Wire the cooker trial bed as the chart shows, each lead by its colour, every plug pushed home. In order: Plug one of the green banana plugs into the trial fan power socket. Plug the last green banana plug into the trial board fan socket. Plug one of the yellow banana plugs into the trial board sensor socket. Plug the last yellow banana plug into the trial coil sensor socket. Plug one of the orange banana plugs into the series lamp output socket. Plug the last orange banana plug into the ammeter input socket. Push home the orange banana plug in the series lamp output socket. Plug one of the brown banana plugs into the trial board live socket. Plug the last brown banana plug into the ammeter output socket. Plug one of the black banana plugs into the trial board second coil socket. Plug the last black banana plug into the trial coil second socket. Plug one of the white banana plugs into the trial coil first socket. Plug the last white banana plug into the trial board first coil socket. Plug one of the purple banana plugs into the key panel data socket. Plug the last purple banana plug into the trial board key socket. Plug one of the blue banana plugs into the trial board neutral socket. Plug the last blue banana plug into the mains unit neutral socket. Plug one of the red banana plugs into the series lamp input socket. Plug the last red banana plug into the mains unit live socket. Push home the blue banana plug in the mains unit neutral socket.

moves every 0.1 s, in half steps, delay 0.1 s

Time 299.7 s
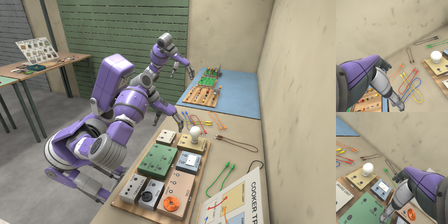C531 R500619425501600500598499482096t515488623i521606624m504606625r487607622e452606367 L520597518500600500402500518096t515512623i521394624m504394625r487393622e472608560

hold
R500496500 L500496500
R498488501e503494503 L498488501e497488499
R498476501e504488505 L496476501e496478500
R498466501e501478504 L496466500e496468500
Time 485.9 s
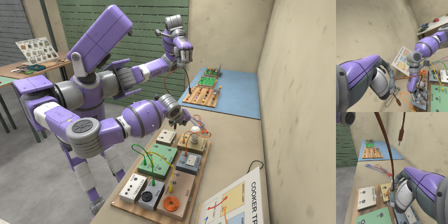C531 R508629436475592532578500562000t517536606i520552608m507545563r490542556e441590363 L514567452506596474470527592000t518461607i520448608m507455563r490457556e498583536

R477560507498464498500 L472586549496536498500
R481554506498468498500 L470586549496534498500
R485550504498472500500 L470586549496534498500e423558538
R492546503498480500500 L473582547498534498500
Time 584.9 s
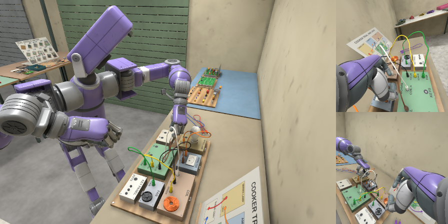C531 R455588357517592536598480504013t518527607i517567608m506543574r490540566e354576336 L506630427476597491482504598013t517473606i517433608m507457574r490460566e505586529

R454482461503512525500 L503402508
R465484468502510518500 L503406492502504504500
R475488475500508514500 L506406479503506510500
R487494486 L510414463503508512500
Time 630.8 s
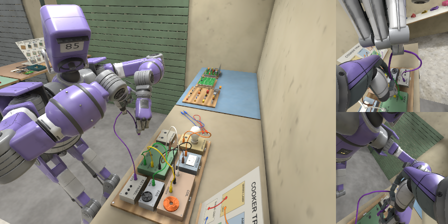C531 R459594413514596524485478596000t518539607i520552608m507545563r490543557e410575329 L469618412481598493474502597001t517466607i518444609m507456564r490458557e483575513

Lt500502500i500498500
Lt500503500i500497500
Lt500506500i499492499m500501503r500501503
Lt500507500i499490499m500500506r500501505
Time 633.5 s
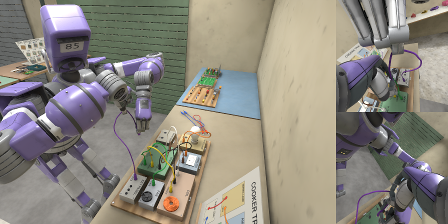C531 R459594413514596524485478596000t518539607i520552608m507545563r490543557e410575329 L469618412481598493474502597001t517467607i519445609m507457574r490460566e482574513

Lt501490495i502509494m500500497
Lt501489494i502511493m500500497r500500497
Lm500500497r500500497
Lm500500497
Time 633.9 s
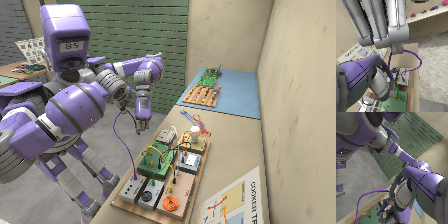C531 R459594413514596524485478596000t518539607i520552608m507545563r490543557e410575329 L469618412481598493474502597001t518466607i519444609m507456571r490460562e482574513

Lm500500497r500500497
hold
Li502511494m500500497r500499497
hold
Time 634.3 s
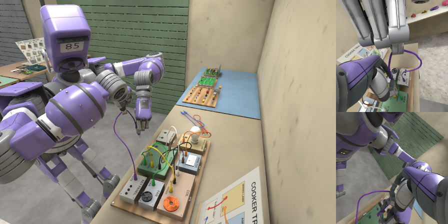C531 R459594413514596524485478596000t518539607i520552608m507545563r490543557e410575329 L469618412481598493474502597001t518466607i519445609m507456567r490460559e482574513

Lm500500497
Lm500499498r500499499
Rt500505497i500497498m500499501
Rt500499498i499504499m500499505r500498503
Rt500491500i498512499m500498507r500497507 Li502511493m500499499r500499499
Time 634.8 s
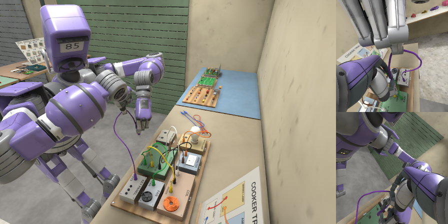C531 R459594413514596524485478596000t517539607i519552608m507544565r490542557e410575329 L469618412481598493474502597002t518466607i519445609m507455563r490458556e482574513

Rt500488501i498515500r500499507
Rm499500502r500499506
Rt500495500m499500505
Ri500501500
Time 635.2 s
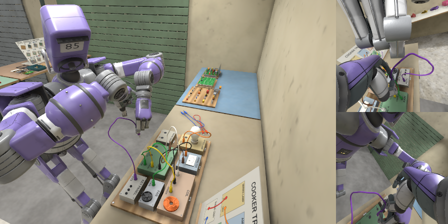C531 R459594413514596524485478596012t517528608i517567608m506543570r490540565e410575329 L469618412481598493474502597002t518466607i520444609m507455562r490457556e482574513

hold
R498488496 Lt501493497i501507496
R495466491
R501458476499506502500 L503508505499496502500i501507496
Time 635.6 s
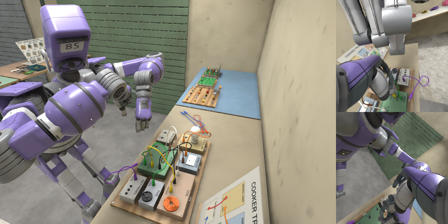C531 R459592412514596524485478596013t517527607i517567608m506543574r490540566e410575329 L469618412481598493474502597000t518461605i519450606m507455562r490457556e482574513

R513470454502518504500 L511524519498492506500t501492497i502508496
R528492433503526505500 L520544533496486512500i502508495
R527508443502522504500e468508485 L519542530497486510500t501491496
R514510476500510503500e485502493 L509520515t501492496i501507495r499499499
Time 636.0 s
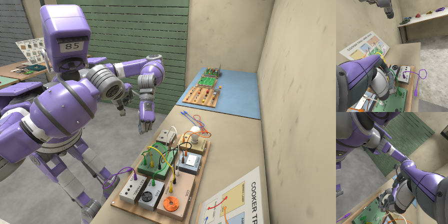C531 R462587401515596524499476597013t517527607i517567608m506543574r490540566e405574327 L472624417476597490467502594000t517461605i519450607m507455562r490457556e481578519

Re496496499 Lt501497499i501503498m500499498r499499498
Lt500499500i500501499m500500501r500500501
Lm500501503r500501503
R498502499 L503498500m500502504r500502504
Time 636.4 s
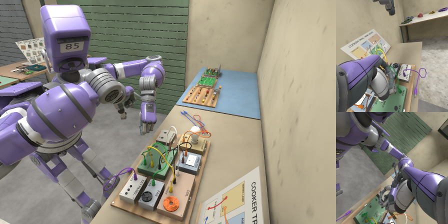C531 R463588400514596523501476597013t517527607i517567608m506543574r490540566e403574326 L472625418476596489466502594000t517461606i520450607m507454562r490457555e480579521

R489518491500496497500 L514490496499496504500t500502500i499497500m500501504r500502504
R478536483499490494500 L529480490498490509500t500507501i499490501m499500506r500502506
R470550474499484492500 L538474487497488510500t500511502i498485500m500500504r501502507
R464560469499480489500 L541472487496488512500t500510501i498487500m500502505r500501506
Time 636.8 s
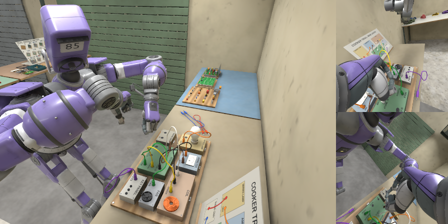C531 R459595396517596524493477597013t517527607i517567608m506543574r490540566e398578324 L478622416472595487460501592004t517467607i518440608m506456569r490460563e481579520

R457570464498476486500 L536474487497490510500m500501504r500500503
R453578460497472485500e438532484 L529480490498492509500m500500504
R454578461497470485500e445524489 L516488492499494504500
R456578465498470483500e451520494
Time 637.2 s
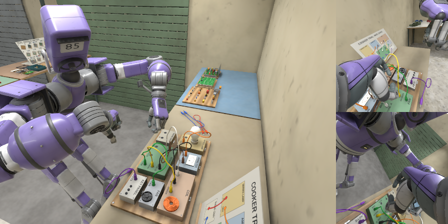C531 R450611389522594526472480594013t517527607i517567608m506543574r490540566e386585321 L484617413466593483455500589013t517473607i517433608m507457574r490460566e481579518

R462574470496470482500
R465572473496468482500
R470570476496468482500
R474568482498470483500
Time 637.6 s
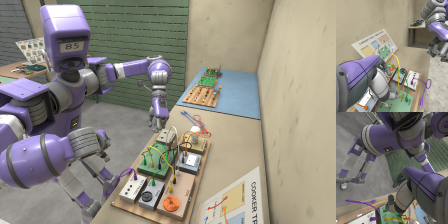C531 R443625383528591530451486586013t517527607i517567608m506543574r490540566e379588321 L484617413467593483454500589014t517473607i517433608m507456574r490460566e481578518

R477572484495470483500
R480574490495470483500
R487572494497474485500
R493574499498476486500
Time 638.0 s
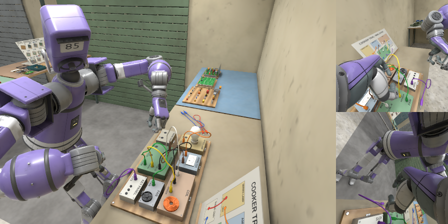C531 R438642381532588536430496572013t517527607i517567608m506543574r490540566e375593321 L484617413467593483454500589014t517473607i517433608m507456574r490460566e481578518

R504568511499486492500e519516502
R514560518498494496500
R518548519
R515536517
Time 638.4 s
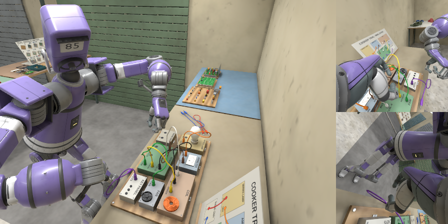C531 R440654383533587537425500566013t517527607i517567608m506543574r490540566e379596322 L484617413467593483454500589014t517473607i517433608m507456574r490460566e481578518

R507520511 L500500500
R503508502
hold
hold
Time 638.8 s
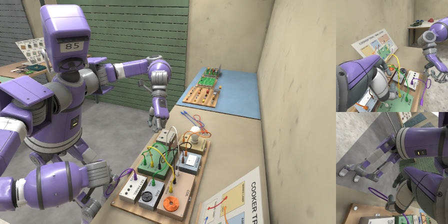C531 R441658385533587537425500567013t517527607i517567608m506543574r490540566e382599322 L484617413467593483454500589014t517473607i517433608m507456574r490460566e481578518

R509512502
R520526503
R521530506
R517528508
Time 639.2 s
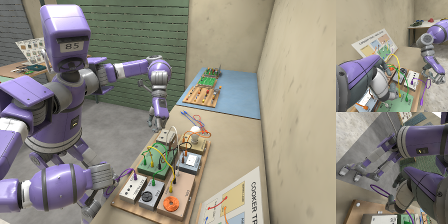C531 R444663386533587537425500566013t517527607i517567608m506543574r490540566e386602323 L484617413467593483454500589014t517473607i517433608m507456574r490460566e481578518

R514526508
R510522510
R503512505
R502504501
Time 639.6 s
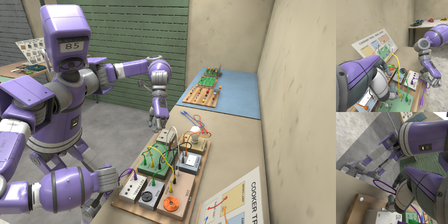C531 R446667387533587537425500567013t517527607i517567608m506543574r490540566e389604324 L484617413467593483454500589014t517473607i517433608m507456574r490460566e481578518

hold
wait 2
Rt500505500i500495500
hold
Ri501495500
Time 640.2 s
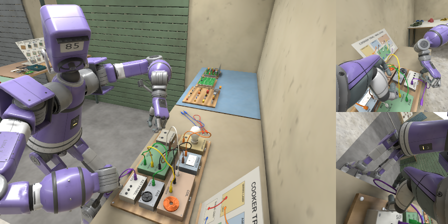C531 R446667387533587537425500567010t517529607i517565608m506543574r490540566e389604324 L484617413467593483454500589014t517473607i517433608m507456574r490460566e481578518

Ri501495500
Ri501495500
Rt500502500i500495500
Rt500503500i500495500
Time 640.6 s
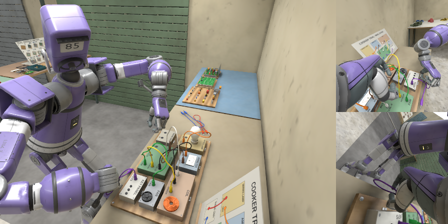C531 R446667387533587537425500567003t517532607i519559608m506543574r490540566e389604324 L484617413467593483454500589014t517473607i517433608m507456574r490460566e481578518

Rt500504500i500495500
Ri501495499
Rt500503499i501495499
Rt500503499
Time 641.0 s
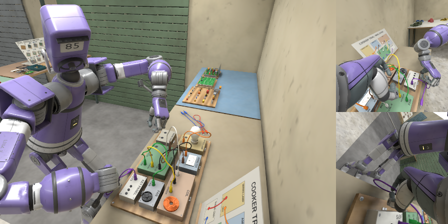C531 R446667387533587537425500567000t518536607i519553608m506543574r490540566e389604324 L484617413467593483454500589014t517473607i517433608m507456574r490460566e481578518

Rt500503500i500498500
Rt500504500
Rt500504500
Rt500500499
Rt500502498i500496498m500501498r500500499
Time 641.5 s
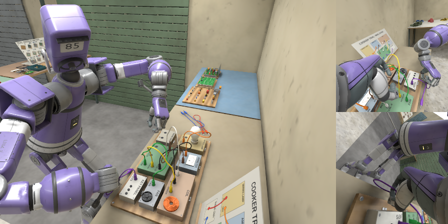C531 R446667387533587537425500567000t517539606i519552608m506543574r490540566e389604324 L484617413467593483454500589014t517473607i517433608m507456574r490460566e481578518

Ri501496498m500500497r500500497
Rt501504498i501496498m500500497
Rt501502499i501498499m500500497r500500497
Ri500498499m500500497r500501498
R500494500t500502499r500501498
R500486500m500500499
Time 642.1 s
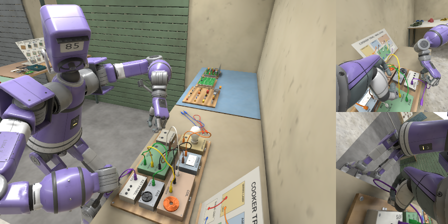C531 R446667387533587537425500567000t518539606i519551608m506543569r490541561e389604324 L484617413467593483454500589014t517473607i517433608m507456574r490460566e481578518

R500474500
R500464500t501506497i501495497
R500456500t501509495i502492495m500501498r500501498e501478496
R500452500t501510495i502491495m500500497r500501497
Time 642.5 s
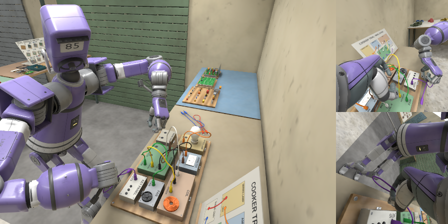C531 R446660387533587537425500567000t517540606i519550607m506544568r490541560e388601323 L484617413467593483454500589014t517473607i517433608m507456574r490460566e481578518

R500448500i502492495m500500497
R499448502m500500497r500501497
R500448500i502491494
R500448500m500501498
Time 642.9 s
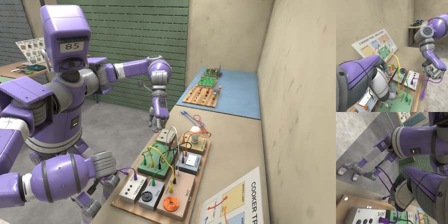C531 R446649387533587537426500567000t517540606i519550607m506544565r490542557e387598323 L484617413467593483454500589014t517473607i517433608m507456574r490460566e481578518

R500448500
R500448500m500501499
R500448500
R500446500e506476499
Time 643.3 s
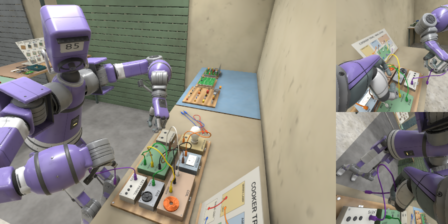C531 R446638387533587537426500567000t517540606i519550607m506545563r490543556e387595322 L484617413467593483454500589014t517473607i517433608m507456574r490460566e481578518

R500448500
R500448500
R502448501
R502448501
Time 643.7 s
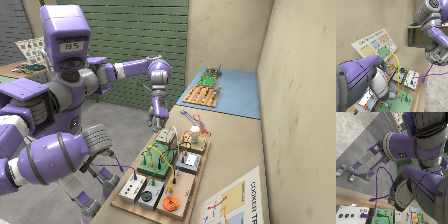C531 R446626387533587537426500567000t517540606i519550607m506545563r490543556e387590322 L484617413467593483454500589014t517473607i517433608m507456574r490460566e481578518

R502448501502502501500
R500452503500504503500
R503460505498510506500
R505470509497516510500
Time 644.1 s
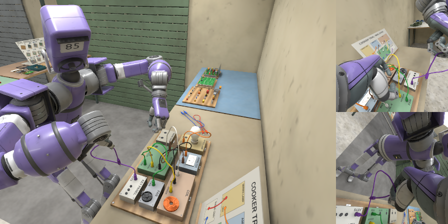C531 R447616388533587536427499569000t517540606i519550607m506545563r490543556e389587322 L484617413467593483454500589014t517473607i517433608m507456574r490460566e481578518

R510474513499520512500
R510474516497524513500e515482504
R512470520496526515500e519480505
R514468524496528515500e521478506
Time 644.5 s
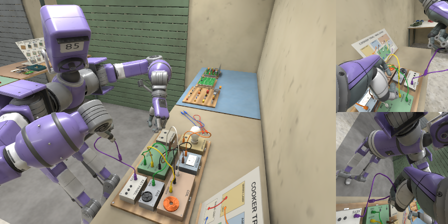C531 R449609391529592527442494581000t517540606i519550607m506545563r490543556e393583323 L484617413467593483454500589014t517473607i517433608m507456574r490460566e481578518

R519466528498530516500
R520466529498528516500
R520468529496524515500
R519468530494524513500
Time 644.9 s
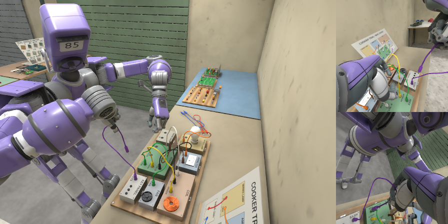C531 R452602396524595520459491591000t517540606i519550607m506545563r490543556e397580324 L484617413467593483454500589014t517473607i517433608m507456574r490460566e481578518

R518472529497522510500
R517474526498518509500
R517476524498516509500
R514480521499512507500e520478513
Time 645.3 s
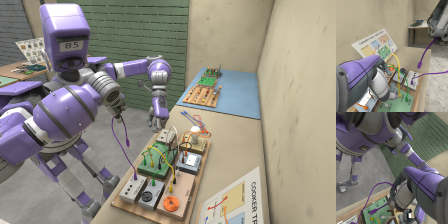C531 R456596402518597514474491596000t517540606i519550607m506545563r490543556e404575327 L484617413467593483454500589014t517473607i517433608m507456574r490460566e481578518

R512484517501510506500e513478510
R509488512499508504500e511484509
R505492509499506502500e511496506
Re503496502
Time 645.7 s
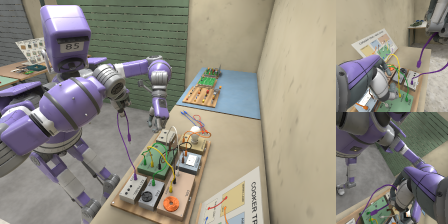C531 R459593405515598512481491598000t517540606i519550607m506545563r490543556e408571329 L484617413467593483454500589014t517473607i517433608m507456574r490460566e481578518

hold
hold
hold
hold
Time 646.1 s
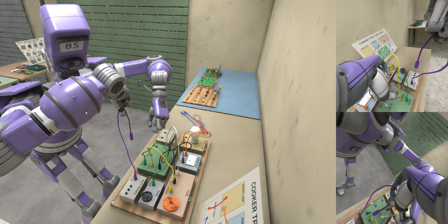C531 R459593406516598512482491598000t517540606i519550607m506545563r490543556e408570329 L484617413467593483454500589014t517473607i517433608m507456574r490460566e481578518

hold
hold
hold
hold
